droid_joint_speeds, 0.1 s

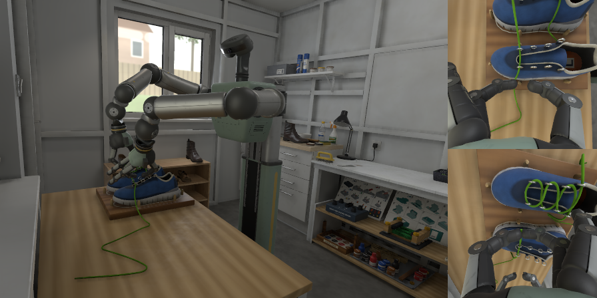R joints 112 11 -128 80 -66 35 -35, 572 -109 933, -15 -1 -99, -97 -18 15, 0, tips 0 -9 129, 23 85 141, 0 5 130, -23 93 137. L joints 89 35 -95 91 -59 18 145, 562 42 921, -5 -52 -85, -99 10 0, 15, tips 0 17 129, 23 -103 129, 0 -16 130, -23 -102 130. Torso joints 713. Base. Camera 876 1026 1216, -58 -80 -17, -82 58 5

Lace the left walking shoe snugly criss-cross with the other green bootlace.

[-0.02, -0.04, 0.04, 0.01, 0.00, -0.02, 0.06, 0.87, 0.000, -0.009, -0.009, 0.000, 0.024, -0.013, 0.000, 0.018, -0.007, 0.000, 0.000, 0.000, 0.00, 0.00, 0.00, 0.00, 0.00, 0.00, 0.00, 0.88, 0.000, 0.000, 0.000, 0.000, 0.000, 0.000, 0.000, 0.000, 0.000, 0.000, 0.000, 0.000, 0.000, 0.000, 0.000, 0.00]
